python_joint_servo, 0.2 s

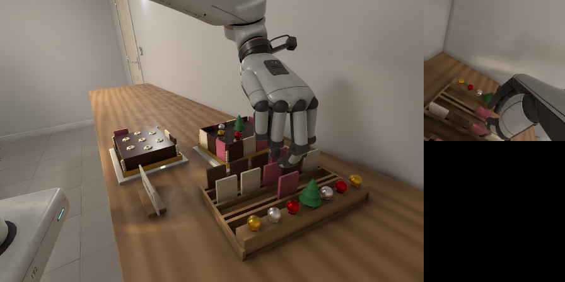R joints -4 29 80 -66 93 76, 682 -96 919, -2 0 -100, -1 -100 0, 19, tips 21 46 176, 33 86 178, 9 86 178, -14 57 94, -30 56 85. Torso joints 395. Camera 438 -406 1121, 27 87 -41, 94 -33 -6
arm.servo_j([-0.061, 0.501, 1.400, -1.145, 1.624, 1.330])
arm.gripper.move(0.019)
arm.move_thumb(0.021, 0.046, 0.176)
arm.move_index(0.033, 0.086, 0.178)
arm.move_middle(0.009, 0.086, 0.178)
arm.move_ring(-0.014, 0.057, 0.094)
arm.move_little(-0.030, 0.056, 0.085)
torso.move(0.395)

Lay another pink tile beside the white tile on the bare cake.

arm.servo_j([-0.034, 0.492, 1.449, -1.122, 1.490, 1.340])
arm.move_ring(-0.014, 0.057, 0.093)
